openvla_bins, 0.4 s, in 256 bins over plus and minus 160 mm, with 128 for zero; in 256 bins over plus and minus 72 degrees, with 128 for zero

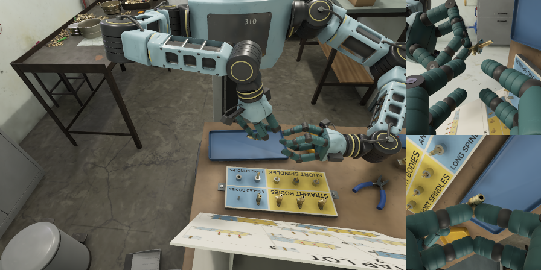R 154 -2 601, 31 68 67, -51 -48 72, 1, tips 19 -8 109, 19 9 110, -19 6 107, -19 -6 108. L 223 20 576, -99 -5 12, 6 67 74, 16, tips 19 16 131, 19 -16 131, -19 -15 131, -19 15 131. Base. Camera 567, -6 -67 -74

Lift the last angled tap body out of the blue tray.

138 130 122 149 176 137 1 128 128 128 128 128 128 128 128 128 128 128 128 127 128 129 128 128 128 36 128 128 128 128 128 128 128 128 128 128 128 128 128 128 128
